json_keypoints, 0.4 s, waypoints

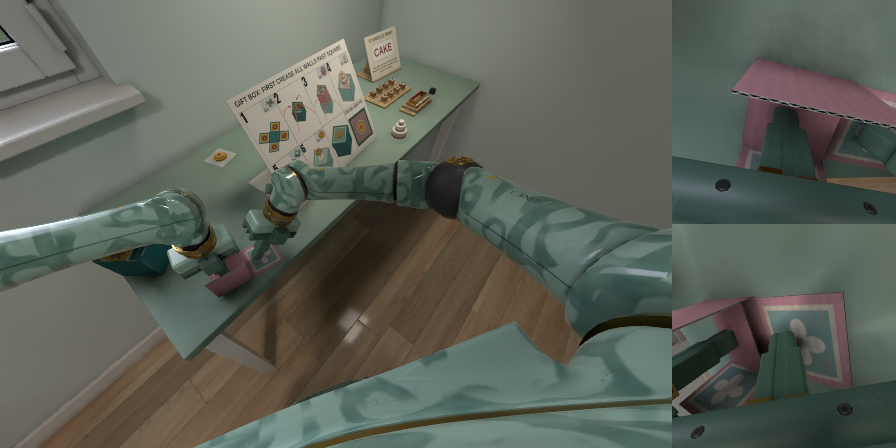R 476 63 815, -13 57 -81, 21 -78 -58, 0. L 451 142 818, 0 0 -100, 28 -96 0, 0. Base. Head -18 54. Camera 142 -23 1342, 55 -18 -81, -31 -95 0
{"right": {"points": [492.1, -5.5, 912.6, 474.0, 70.6, 821.1, 478.2, 55.0, 809.4]}, "left": {"points": [451.6, 142.5, 938.2, 454.1, 132.3, 818.3, 448.6, 151.5, 818.2]}, "base": [0.0, 0.0, 0.000], "head": [-0.319, 0.950]}

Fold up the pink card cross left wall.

{"right": {"points": [491.2, -6.5, 929.1, 471.9, 66.8, 835.6, 476.3, 50.8, 824.3]}, "left": {"points": [452.4, 142.7, 933.8, 454.6, 132.3, 813.9, 448.9, 151.7, 813.8]}, "base": [0.0, -0.1, 0.000]}
